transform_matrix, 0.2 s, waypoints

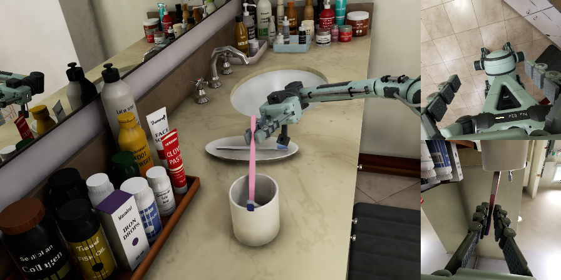R 466 -706 162, 80 59 10, -59 76 27, 11. L 394 26 249, 0 0 -100, 0 -100 0, 116. Camera 757 -136 559, -27 -81 -53, -91 39 -13
right matrix: -0.084 -0.588 0.804 0.466 0.280 0.761 0.586 -0.706 -0.956 0.274 0.101 0.162; gripper: 0.011
left matrix: 1.000 0.000 -0.001 0.394 0.000 -1.000 0.000 0.026 -0.001 0.000 -1.000 0.249; gripper: 0.116

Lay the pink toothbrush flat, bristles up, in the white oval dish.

right matrix: -0.096 -0.585 0.806 0.462 0.292 0.757 0.584 -0.713 -0.952 0.291 0.098 0.205; gripper: 0.000
left matrix: 1.000 0.000 0.000 0.394 0.000 -1.000 0.000 0.026 0.000 0.000 -1.000 0.249
